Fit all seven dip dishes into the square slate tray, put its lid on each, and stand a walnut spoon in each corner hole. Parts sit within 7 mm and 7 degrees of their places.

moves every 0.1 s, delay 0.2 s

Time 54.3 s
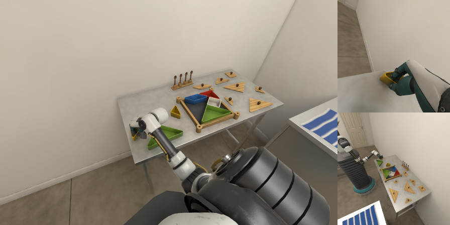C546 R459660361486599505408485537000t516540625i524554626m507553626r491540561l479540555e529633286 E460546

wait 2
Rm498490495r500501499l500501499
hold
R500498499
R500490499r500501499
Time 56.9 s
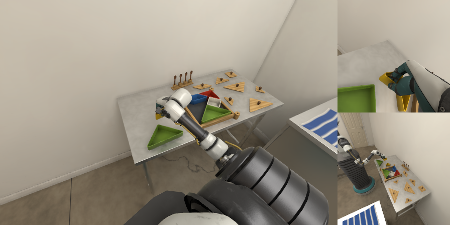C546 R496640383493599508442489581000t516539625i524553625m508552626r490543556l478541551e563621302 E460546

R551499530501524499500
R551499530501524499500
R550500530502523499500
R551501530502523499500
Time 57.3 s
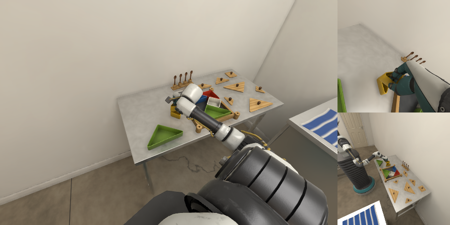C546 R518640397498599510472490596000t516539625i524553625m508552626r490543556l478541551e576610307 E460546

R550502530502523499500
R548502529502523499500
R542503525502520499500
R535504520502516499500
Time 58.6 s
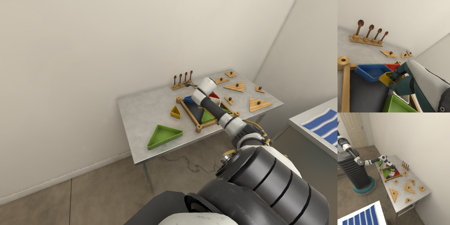C546 R557644421506599514532485593000t516539625i524553625m508552626r490543556l478541551e574605314 E460546

R499509498497500495500
R499511498
R499513499
R500515499
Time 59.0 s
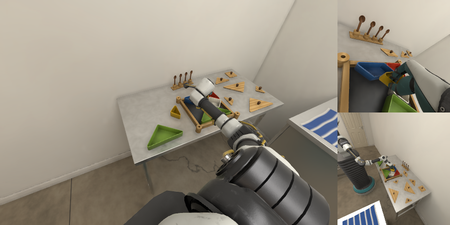C546 R557647420511599511532486594000t516539625i524553625m508552626r490543556l478541551e570607314 E460546

R500516499
R501514499
R501511500
R501507500t502518493i497492497
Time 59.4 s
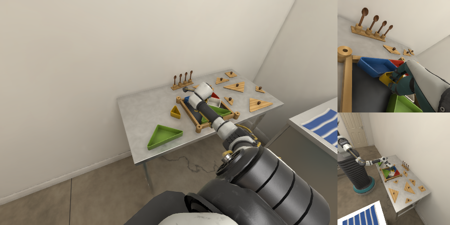C546 R557654420512599510532487594000t516539625i524553625m508552626r490543556l478541551e566610314 E460546

R500503500
R500500500
hold
hold
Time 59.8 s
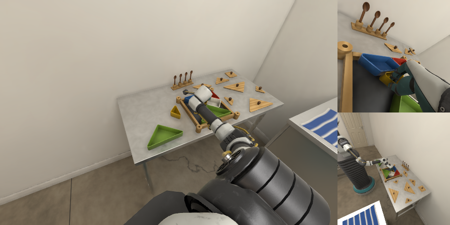C546 R558658421512599510532486594000t517539625i524553626m508552625r490543556l478541551e565611314 E460546

Rt501514495i499493497m498491495
R500499499t500505499i500498500m499497499
Rt500499500i500501500m500501500
R499497499t500497500i500503500m500503500
R499489499t500495499i500507500m500505499
R499477498t499500500i500501500m500503500r500499502l500499502
R496468494501499500500t499494500i500506500m499508500r500498504
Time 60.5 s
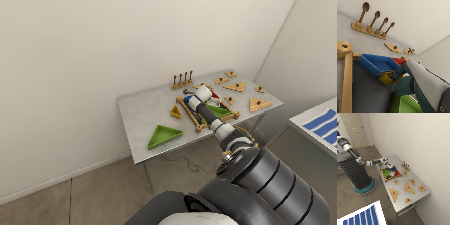C546 R558657421511599510532487594002t517537625i524555626m508554626r490543556l478541551e565611314 E460546

R490467487501496501500t499492500i500508500m499511500r500499503l501498505
R479476473502492502500m499509500r500499506
R469488461503488503500m499504500l500500503
R462496453503485503500l500500503
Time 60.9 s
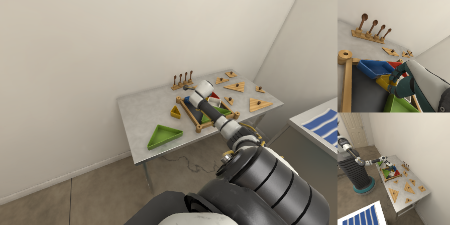C546 R556647419511599512529486594016t516531625i524562626m508562625r490541559l478540554e572607313 E460546

R459498451503484504500r500500502l500500502
R459500451504483504500r500500502
R459501452504483503500l501500501
R458501451504484503500r500500502
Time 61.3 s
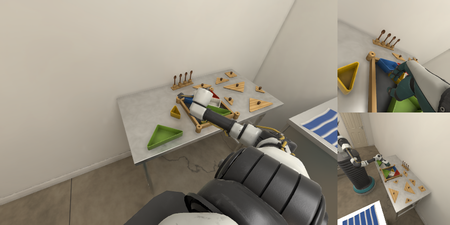C546 R541644401504598518511481598025t515527625i524566626m507566625r490541564l478539558e588600305 E460546

R458500451505484503500
R459500452506484502500
R459500453506484502500
R458501452506484501500
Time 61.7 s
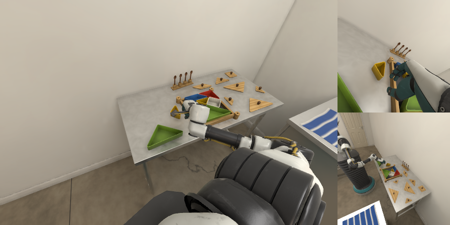C546 R524644381495597525489475596025t515527625i524566626m507566625r490541566l479539559e593602295 E460546

R459502454506485501500
R464506459506487501500
R471511467505489501500
R480514478503493500500
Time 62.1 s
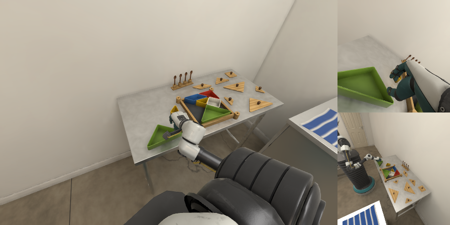C546 R508645362487594532469466589025t515527625i524566626m507566625r490541566l479539559e580622272 E460546

R488514488501496500500
R495509495
R498504499
hold
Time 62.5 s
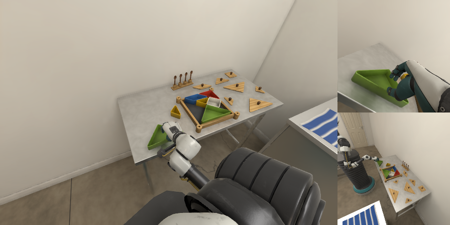C546 R499650352483592535460461583025t515527625i524566626m507566625r490541566l479539559e566630254 E460546

hold
hold
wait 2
R498499501
hold
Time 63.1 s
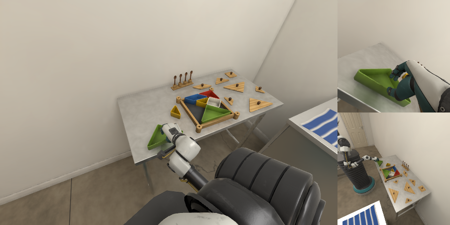C546 R499651352483592535459461583025t515527625i524566626m507566625r490541566l479539559e566630253 E460546

hold
R498499500
hold
hold
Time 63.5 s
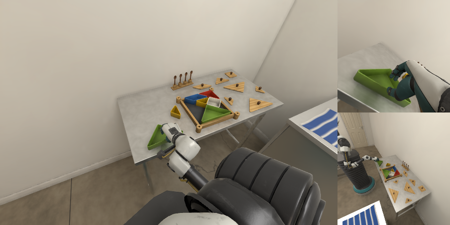C546 R499651352483592535459461583025t515527625i524566626m507566625r490541566l479539559e566630254 E460546

R500508498500499500500t500506500i500493500m500495500
R501515496
R501518497500499500500t500506500i500492499m500495500
R499515499t500505500i500492499m500495500
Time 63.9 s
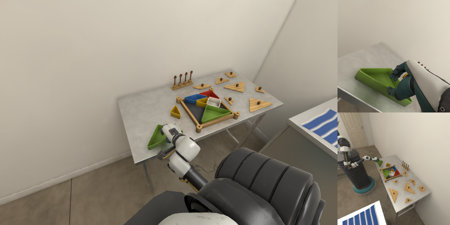C546 R499654351482592535458461582019t515530625i524563626m507564625r490541566l479539559e566630253 E460546

R498509500t499505500m500495500
Rt499505500i500495500m500495500
Rt500505500i500496500m500494500
R499499500t500500499i499500500m500494500
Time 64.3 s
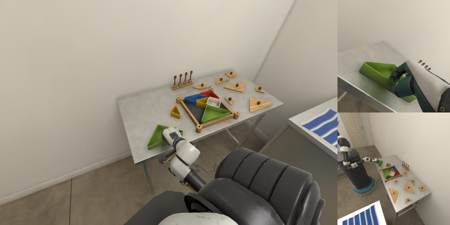C546 R499659351482592535458461582005t515536625i524554625m507557625r490541566l479539559e566630251 E460546

Rt500504498i499497499m500499499
Rt501511496i498494497m499497497r500500498l500500499
Rt502518494i498492497m499495496r500500497l500500497
Rt502519494i498491497m499493497
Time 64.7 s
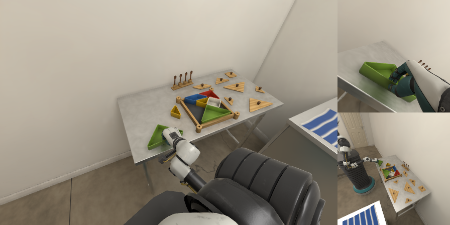C546 R499659351482592535458461582002t515537624i524553626m507554625r490541566l479539559e566630251 E460546

Rm499493497r500500497l501500497
R498497500t502516494i498490496r500500497
R499490500m500492496l500501498
R499481500r499500497l500500498
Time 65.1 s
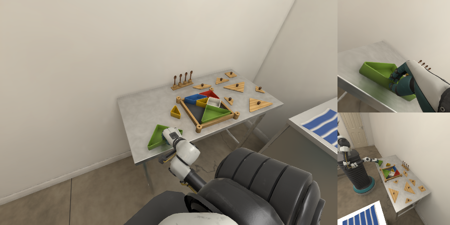C546 R499659351482592534458461582000t515540624i524553626m506554625r491541562l479539556e566630251 E460546

R499475500
R498472499i497492497r500501497l500501498
R498474500
R498479500
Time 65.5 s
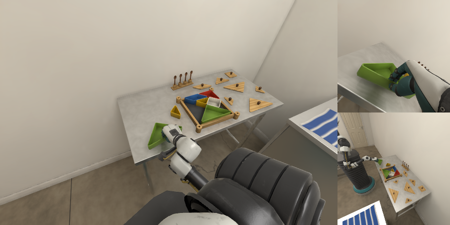C546 R499652351482592534458461582000t514539624i524552625m507554625r490540559l479540553e567629253 E460546

R499488500r500501498l500501499
hold
hold
R498499499501500500500r499501499l500500499
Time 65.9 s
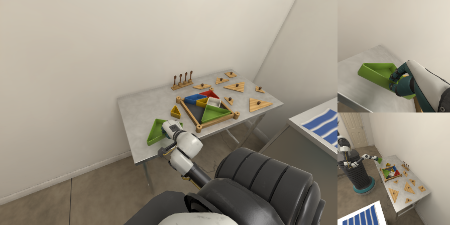C546 R499645351482592534458461582000t514539624i523553626m507554625r490542557l478541552e568629256 E460546

hold
hold
R502496506499505500500
R506494512497510500500
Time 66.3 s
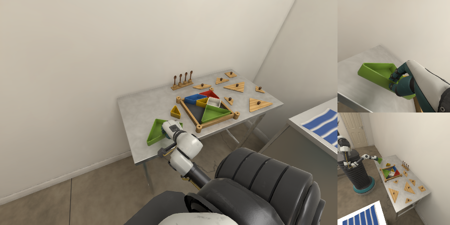C546 R499645351482592535458461582000t514539624i523553626m507554625r490543556l478542551e568629255 E460546

R511492520495517500500
R515493527494523500500
R519493532494528500500
R522493536495532499500
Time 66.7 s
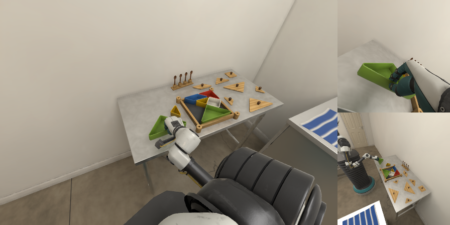C546 R503643357488594533474465590000t514539624i523553626m507554625r490543556l478542551e566630260 E460546

R523494538496534498500
R522495538497535498500
R522496537498535497500
R523497537499534496500m498491495
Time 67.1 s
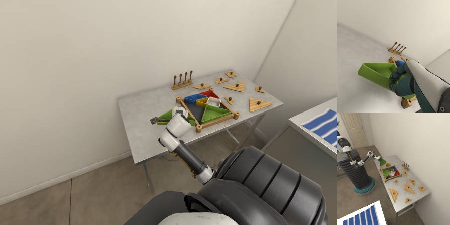C546 R513642372502596528517472595000t514539624i523553626m507554625r490543556l478542551e557633275 E460546

R523498537501534496500
R524499537503535496500
R523500536504533495500
R522500534504532495500
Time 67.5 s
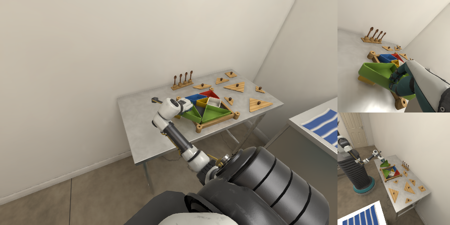C546 R524641387519596522559472576000t514539624i523553626m506554625r490543556l478542551e543631293 E460546

R520501531505529495500
R517502526505524495500
R512502519504517496500
R508500511504511498500
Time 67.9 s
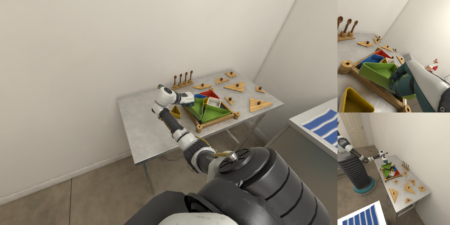C546 R534642401533593516583463542000t514539624i523553626m506554625r490543556l478542551e531622309 E460546

R504499504502506499500
hold
hold
hold
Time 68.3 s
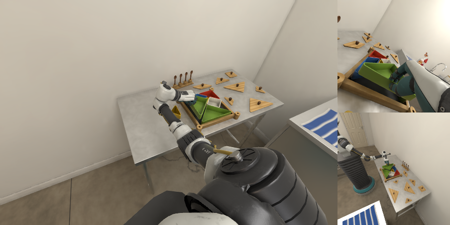C546 R537643406538592514587460528000t514539624i523553626m506554625r490543556l478542551e525616316 E460546

R500498499
hold
R502500499501498500500
R504502499501497500500
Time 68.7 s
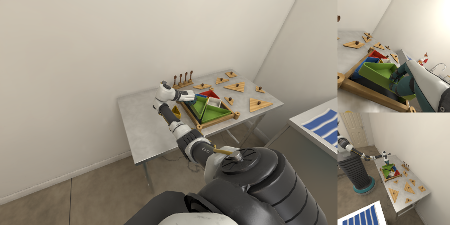C546 R537644406538592514587460528000t514539624i523553626m506554625r490543556l478542551e525616317 E460546

R503505499500497500500
R501507499
R500510499
R500512498
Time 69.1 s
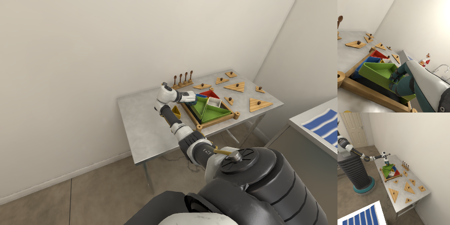C546 R538646406537592515586460531000t514539624i523553626m506554625r490543556l478542551e527617316 E460546

R500513498
R500514498
R499511499
R499508498t502515494
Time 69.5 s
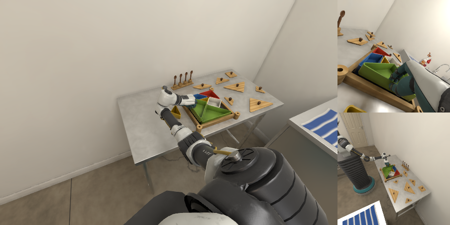C546 R538652406537592515586460531000t514539624i523553626m506554625r490543556l478542551e526617315 E460546

R500506498
R500505498
hold
hold
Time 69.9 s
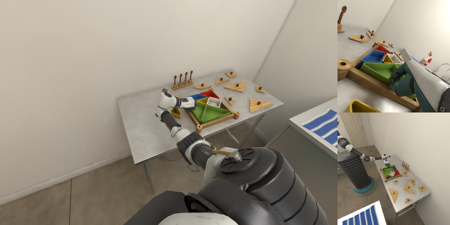C546 R538656406537592515586460531000t514539624i523553626m506554625r490543556l478542551e525617315 E460546

hold
Rt501508498i499495498m500495498
R500499499t500501500i500499500m500499500
Rt500498500i500502500m500502500
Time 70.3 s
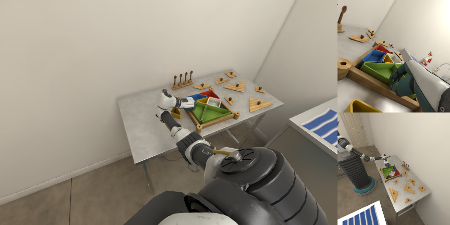C546 R538657406537592515586460531000t514540624i523553626m506554625r490543556l478542551e525617315 E460546

R500498498t500496500i500504500m500504500
R500490498t500493500i500510500m500505499r500499502l500499501
R499481499t501497500i500503499m500501499r500500503l500499504
R494477499499500503500t501491500i500509499m500508500r500499504l500499503
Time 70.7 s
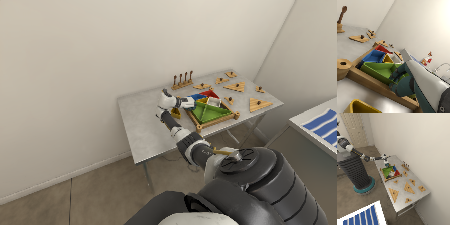C546 R538656406537592515586460531005t514538624i523556626m506558626r490543556l478542551e525617315 E460546

R487480499497501508500i500506499r501497504l501498503
R476488501495502514500i500505500r500497504l501499504
R467497502493502518500r500499503
R466503502492501519500r500500502l501500503
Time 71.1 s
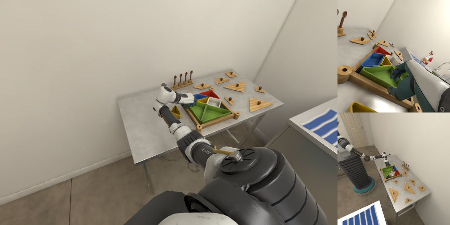C546 R534649406530595512589468531023t515528624i524566625m506566625r490540561l478539555e525616316 E460546

R472504501493501517500r500500502
R480503500495501512500r500500502l500500502
R487502499497501508500
R493500499499500504500r500501501l500500501
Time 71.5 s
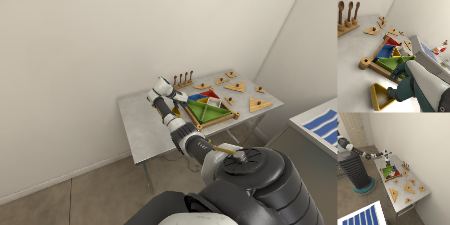C546 R520651407505600502595494531025t515527624i524566625m506567625r490539564l479539558e519610321 E460546

Rr500501501
hold
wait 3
R502498498
R502497497
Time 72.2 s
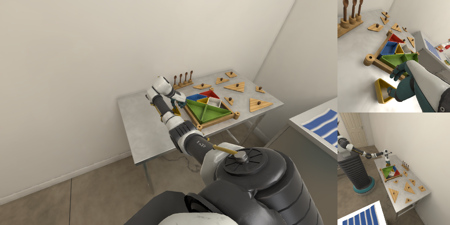C546 R517652407500600500595500531025t515527624i524566625m506567625r490540566l479539560e517609322 E460546

hold
hold
hold
R501507498t500504500i500495500m500495500
R501515497
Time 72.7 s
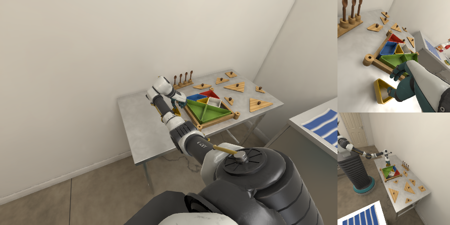C546 R518651407500600500595500531025t515527624i524566625m506567625r490540566l479539560e518609322 E460546

R501518497500499500500i500495500m500495500
R501515497t500503501i500495500m500495500
R500508497i500495500m500495500
Rt500504500i500495500m500495500
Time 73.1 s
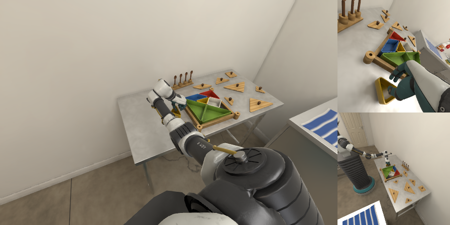C546 R518657407501600500595500532016t515531624i524561625m506562625r490540566l479539560e518610321 E460546

Rt500506500i500495500m500495500
Rt500506500i500495500m500495500
R500498499t500505500i500495500m500495500
Rt500504500
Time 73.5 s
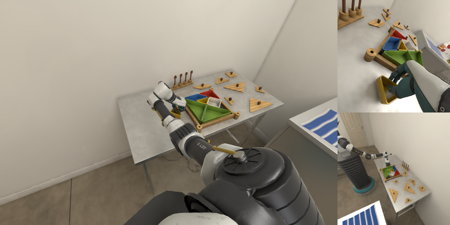C546 R518659406501600500595500532006t515535625i524555626m506556626r490540566l479539560e518611320 E460546

Rt501507497i499497498m500497498
Rt502514494i498494497m500495496r500500497l501500497
Rt502519492i498492496m500493495
R500496498r500500497
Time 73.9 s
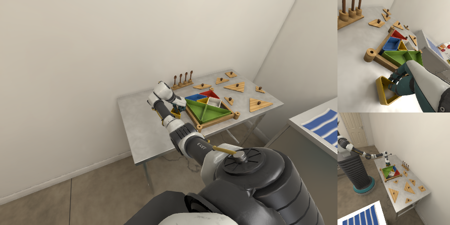C546 R518659406500600500595500532000t515537625i524552626m506552626r490540566l479539560e518611320 E460546

R500490498t502517494m499492496r500500497l501500497
R500482498
R500477499r500500497
R500474499r500500497l500500498
